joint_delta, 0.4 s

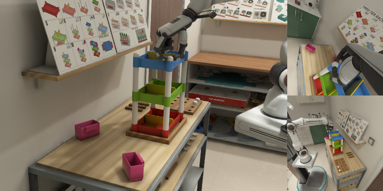R joints -46 -7 108 7 50 -45, 375 434 374, 2 4 -100, 38 93 5, 9, tips 25 47 153, 25 90 155, 9 64 89, -15 61 79, -31 60 72. Torso joints 521. Base. Camera -497 1471 667, 66 -68 -31, -71 -71 3

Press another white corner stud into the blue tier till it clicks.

R498504500492503505491t502517494i503482492m500500499r500500500l501500500 T499 B500500500
